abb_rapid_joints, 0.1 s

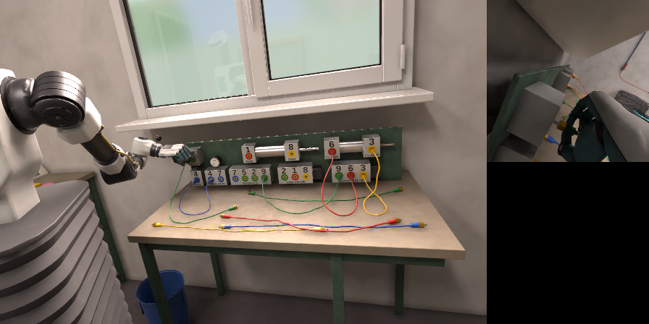R joints 42 4 45 -64 -102 114, 524 -437 142, -3 -54 -84, -43 -75 50, 0, tips 19 36 106, 18 56 108, 7 45 63, -10 42 56, -22 42 51. Torso joints 335. Base. Camera -694 -437 478, 94 -18 -29, -23 -96 -14
MoveAbsJ [42.5,4.0,45.3,-63.7,-102.0,113.6], vmax, fine, tool0;
g_MoveTo 0.1;
Set_thumb [18.5,35.6,106.1];
Set_index [18.5,56.4,107.9];
Set_middle [6.7,44.9,62.8];
Set_ring [-10.5,42.5,55.9];
Set_little [-21.9,41.6,50.9];
Set_torso [334.8];
Set_base [0.0,0.0,0.0];

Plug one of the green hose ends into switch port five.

MoveAbsJ [43.4,4.2,43.6,-63.5,-101.4,114.2], vmax, fine, tool0;
g_MoveTo 0.0;
Set_thumb [21.3,62.7,85.2];
Set_index [25.6,29.1,85.9];
Set_middle [6.7,44.9,62.7];
Set_ring [-10.7,42.5,55.8];
Set_little [-21.2,40.7,51.6];
